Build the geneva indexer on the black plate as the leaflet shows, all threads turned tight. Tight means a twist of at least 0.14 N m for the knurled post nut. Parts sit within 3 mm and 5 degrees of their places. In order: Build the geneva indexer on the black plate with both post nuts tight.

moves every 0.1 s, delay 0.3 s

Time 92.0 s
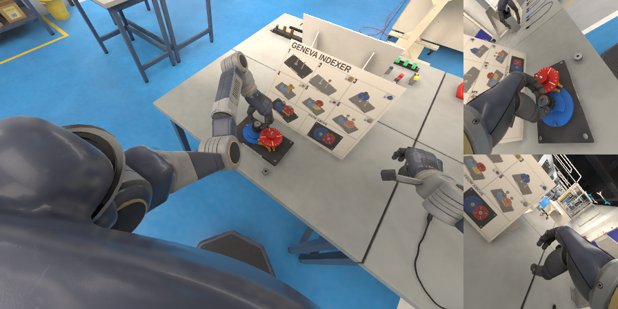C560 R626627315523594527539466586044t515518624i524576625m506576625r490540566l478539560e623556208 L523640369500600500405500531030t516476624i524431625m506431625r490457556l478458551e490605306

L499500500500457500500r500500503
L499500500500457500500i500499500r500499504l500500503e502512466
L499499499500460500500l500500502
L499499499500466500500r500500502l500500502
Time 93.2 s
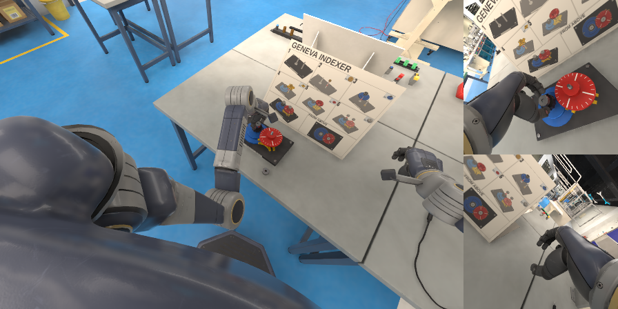C560 R626627315523594527539466586044t515518624i524576625m506576625r490540566l478539560e623556208 L522640370500600501440500420031t515476624i524430625m506430625r490460566l478461559e491616280

L499500500500501500500t503473489i498509496m500510494r500500497l501500497
Lt504466485i498515495m499515493
L500499500501503500500r500500497
L500498501501509500500t504467486i498515495m499516494r500500497l500500498
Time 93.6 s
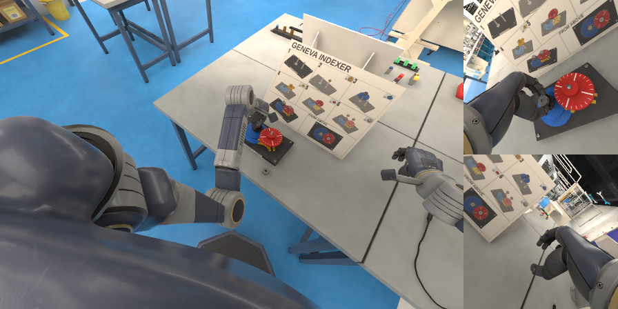C560 R626627315523594527539466586044t515518624i524576625m506576625r490540566l478539560e623556208 L523640369500600499439499421021t515471624i523435625m506435625r490460565l479461559e491616280

L500498501500514499500l500500498
L500498501500517499500r500500497l500499498
L500499500500518500500m500514493l500499498
L500499500500518500500r500499497l500499498e503494513
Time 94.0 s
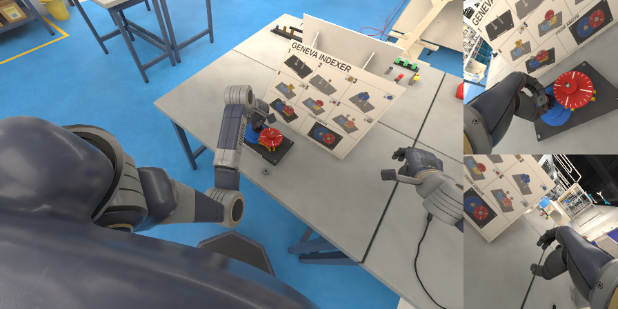C560 R626627315523594527539466586044t515518624i524576625m506576625r490540566l478539560e623556209 L522640369499600500432500427018t515470624i524436625m505436624r490460561l479460556e491616282

L500498500500518499500
L500498500500518499500l500499498
L500498500500518499500m501513494r500499499
L500499499500517499500
